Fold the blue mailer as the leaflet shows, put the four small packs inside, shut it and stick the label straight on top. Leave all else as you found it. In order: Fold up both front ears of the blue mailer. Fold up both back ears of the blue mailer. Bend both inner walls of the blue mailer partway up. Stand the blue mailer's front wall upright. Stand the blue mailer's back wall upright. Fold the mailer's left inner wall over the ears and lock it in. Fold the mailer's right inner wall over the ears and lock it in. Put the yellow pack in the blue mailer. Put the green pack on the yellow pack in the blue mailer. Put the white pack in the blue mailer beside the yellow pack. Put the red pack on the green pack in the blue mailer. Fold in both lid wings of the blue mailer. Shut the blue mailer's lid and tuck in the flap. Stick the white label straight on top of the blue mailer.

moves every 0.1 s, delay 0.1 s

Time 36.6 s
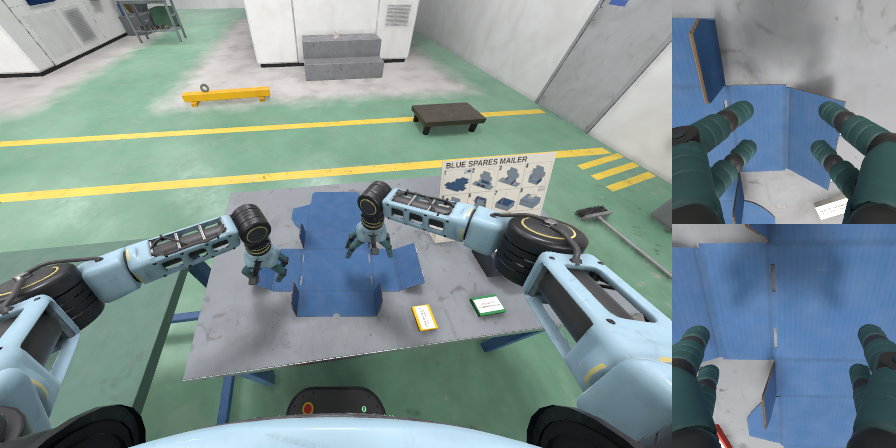C550 R522650348503600500400503500112t519434631i519566631m481566631r481434631e577574296 L452648326495600500400495501054t519536631i519466631m481466631r481534631e395581279 E500550

R457534500 L544505469500500496500
R473546499501500502500 L542504470500500496500
R487540499 L531503478
R496525499 L518501487
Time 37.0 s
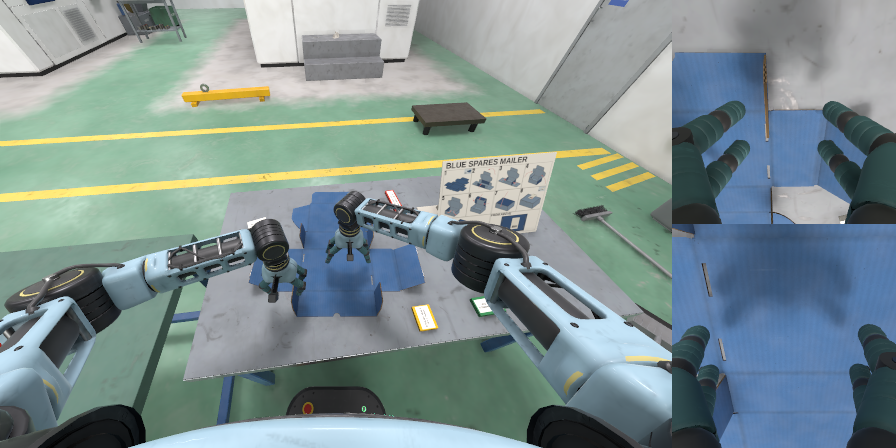C550 R508660348501600499400501501112t519434631i519566631m481566631r481434631e561579297 L465650317499600500400499501059t519538631i519462631m481462631r481538631e399585280 E500550

hold
hold
hold
L501500499
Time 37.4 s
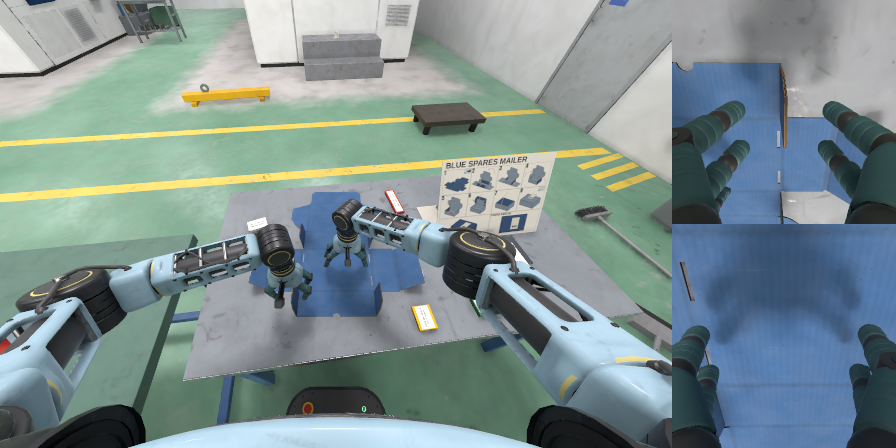C550 R508664348500600500400500501112t519434631i519566631m481566631r481434631e557582296 L468650315500600500400500500059t519538631i519462631m481462631r481538631e401586280 E500550

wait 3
L501500499
hold
hold
R501512498 L501506499
R501523498 L501513499
R501526498 L501519499
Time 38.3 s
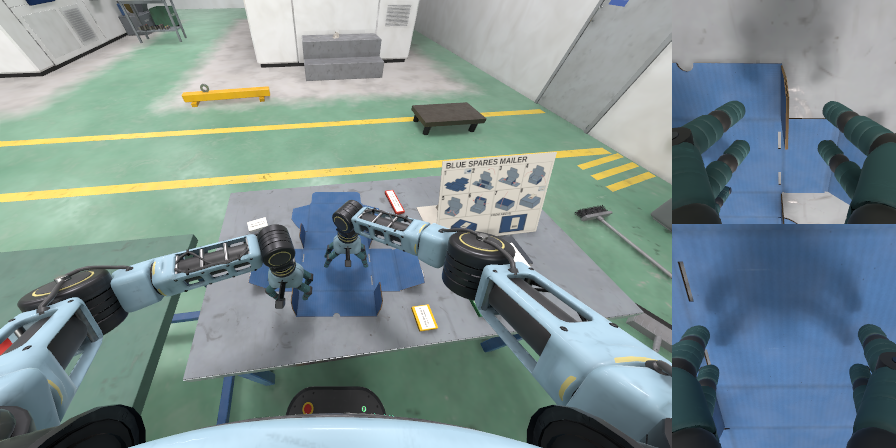C550 R508666348500600500400500501112t519434631i519566631m481566631r481434631e557583296 L468651315500600500400500500059t519538631i519462631m481462631r481538631e401586280 E500550

R501521498 L501521499
R501515499 L501521499
R501512498 L501520499
R501508499 L501514498
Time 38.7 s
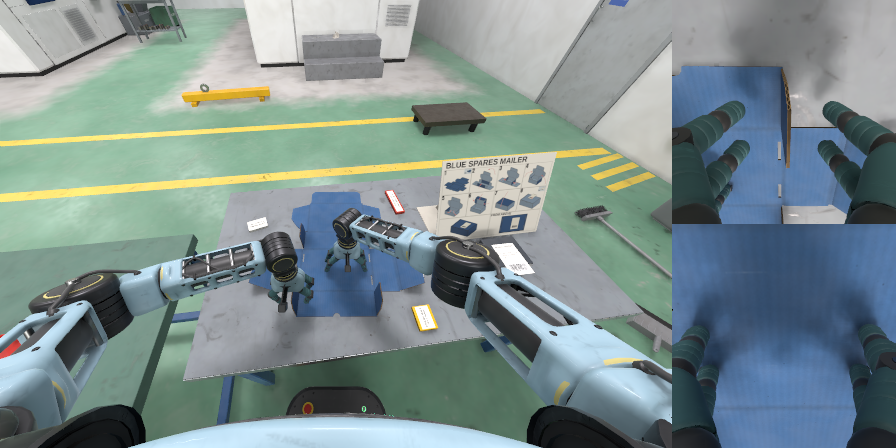C550 R508673348500600500400500501112t519434631i519566631m481566631r481434631e552586294 L468658315500600500400500501059t519538631i519462631m481462631r481538631e402589280 E500550

hold
hold
hold
L501501501
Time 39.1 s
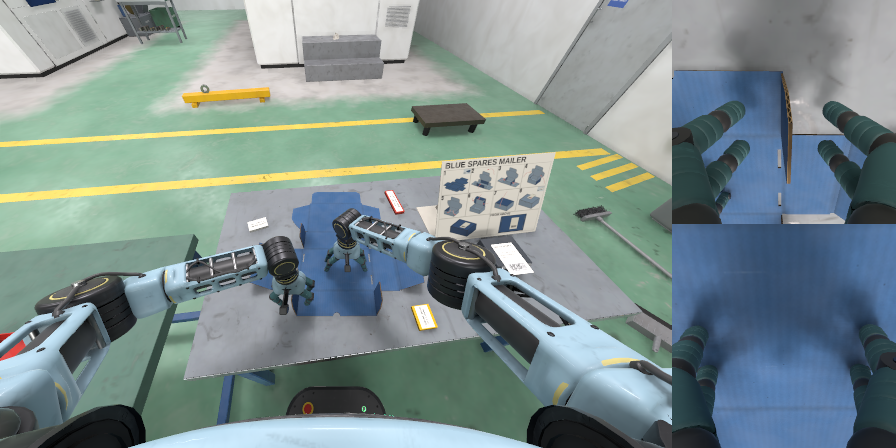C550 R508673349500600500400500501112t519433631i519566631m481566631r481433631e551586294 L468661316500600500400500500059t519538631i519462631m481462631r481538631e403590280 E500550

Rt500501501i500500501m500500501
Rr500501501 Lt500509500i500491501m500508501r500492500
Rt500502501 Lt500518501m500511502r500487501
Lt500515501i500493501m500519497r500481497
Ri500499500r500502500 Lt500513500i500494501m500519496r500481496
